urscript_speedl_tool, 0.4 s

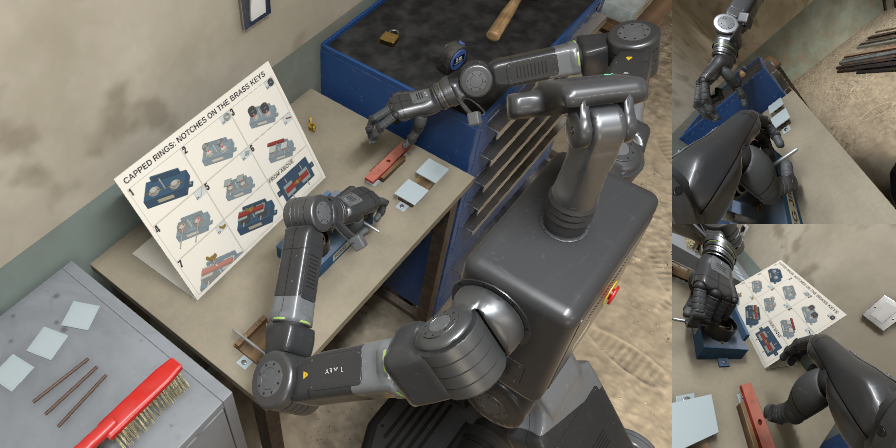R 122 1036 1054, -40 91 -6, -90 -41 -14, 68, tips 15 5 125, 24 88 126, 6 89 125, -10 40 66, -22 39 60. L 79 1103 866, 24 96 17, -65 28 -70, 10, tips 18 -29 106, 18 -64 108, 6 -44 76, -10 -40 66, -21 -39 60. Base. Camera 1157, 0 78 62, 100 0 0

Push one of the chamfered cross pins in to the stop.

speedl(in_tool([0.001, 0.000, -0.001, 0.00, 0.00, 0.00]), a=5) # right
rq_move(74) # right
set_thumb([0.000, 0.000, 0.000]) # right
set_index([0.000, 0.000, 0.000]) # right
set_middle([0.000, 0.000, 0.000]) # right
set_ring([0.000, 0.000, 0.000]) # right
set_little([0.000, 0.000, 0.000]) # right
speedl(in_tool([0.069, -0.010, 0.010, -0.03, -0.01, -0.02]), a=5) # left
rq_move(229) # left
set_thumb([0.000, 0.000, 0.000]) # left
set_index([0.000, 0.000, 0.000]) # left
set_middle([0.000, 0.000, 0.000]) # left
set_ring([0.000, 0.000, 0.000]) # left
set_little([0.000, 0.000, 0.000]) # left
set_base([0.000, 0.000, 0.000])
